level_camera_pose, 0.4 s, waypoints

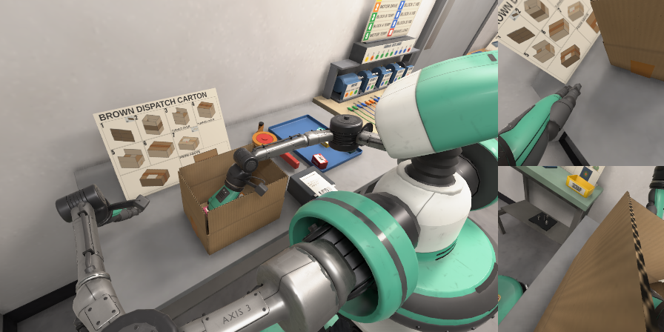R -20 661 459, 19 98 -5, -83 13 -55, 53, tips 15 12 124, 24 79 125, 6 79 125, -10 43 56, -22 42 51. L -291 609 372, 4 97 -23, 20 -23 -95, 30, tips 55 -104 74, 27 -144 97, 5 -153 102, -17 -145 97, -39 -123 85. Base. Camera 692, 5 66 75, 100 -7 0
R495665365519598495417513445053t500500500i500500500m500500500r500500500l500500500 L427652343504597477520477405030t500500500i500500500m500500500r500500500l500500500 B500500500

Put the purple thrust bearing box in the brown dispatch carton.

R495665365519598495417513445055t500498500i500501500m500502500 Lt500500501i500501501
